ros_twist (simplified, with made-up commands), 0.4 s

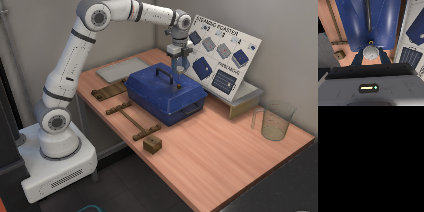R 628 -59 1099, 0 0 -100, 100 3 0, 46. Base. Camera -194 -1014 1781, 49 66 -57, 80 -60 -2

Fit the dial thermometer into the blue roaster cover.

twist: {linear: {x: 0.001, y: 0.000, z: -0.055}, angular: {x: 0.00, y: 0.00, z: 0.00}}
gripper: {position: 0.036}
cmd_vel: {linear: {x: 0.000, y: 0.000}, angular: {z: 0.000}}
